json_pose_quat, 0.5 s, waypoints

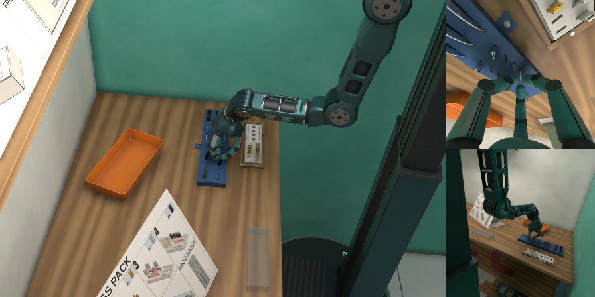R 435 -28 50, 14 22 -97, -47 87 13, 10, tips 0 -13 153, 11 7 153, -11 7 152. Base. Camera 266 1198 1292, 9 -71 -70, -98 -19 6
{"arm": {"position": [0.435, -0.028, 0.050], "rotation": [0.093, -0.236, 0.963, 0.089], "gripper": 0.010, "thumb": [0.000, -0.013, 0.153], "index": [0.011, 0.007, 0.153], "middle": [-0.011, 0.007, 0.152]}, "base": [0.000, 0.000, 0.000]}

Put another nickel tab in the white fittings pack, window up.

{"arm": {"position": [0.436, -0.028, 0.043], "rotation": [0.093, -0.235, 0.963, 0.089], "gripper": 0.000, "thumb": [0.000, -0.006, 0.153], "index": [0.006, 0.003, 0.153], "middle": [-0.006, 0.004, 0.152]}}
